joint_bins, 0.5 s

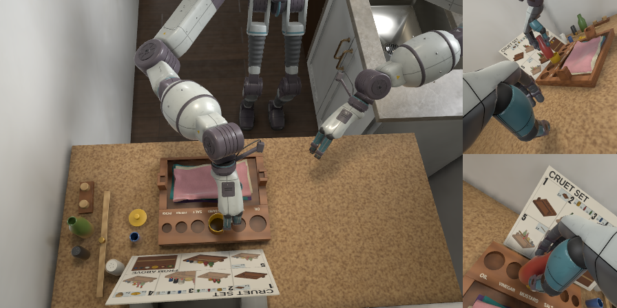R joints 99 39 -54 82 52 -79 32, 928 -259 164, 1 1 -100, 100 1 1, 39, tips 22 26 153, 30 85 155, 5 85 155. L joints 133 50 -113 121 48 -33 57, 710 41 132, 23 -19 -95, -72 62 -30, 40, tips 21 -28 153, 30 -88 155, 6 -88 154. Torso joints 437. Base. Camera 1214 -303 1214, -40 4 -91, 3 100 3

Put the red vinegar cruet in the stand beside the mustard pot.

121 118 124 120 118 138 132 52 127 128 128 128 128 128 128 128 127 128 128 128 128 128 128 128 85 128 128 128 128 128 128 128 128 128 128 128 128 128
